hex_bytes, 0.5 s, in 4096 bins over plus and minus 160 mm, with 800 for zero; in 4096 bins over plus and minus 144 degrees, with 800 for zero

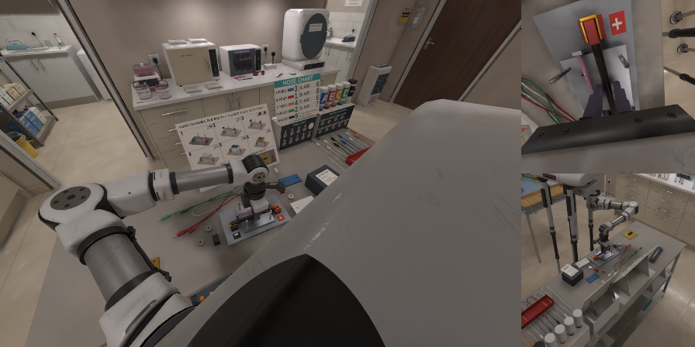R -18 550 356, 0 100 0, 40 0 -92, 20. Base. Camera 601, 0 69 72, 100 0 0

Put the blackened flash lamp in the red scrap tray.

7FF80380E800800800EAF800800800
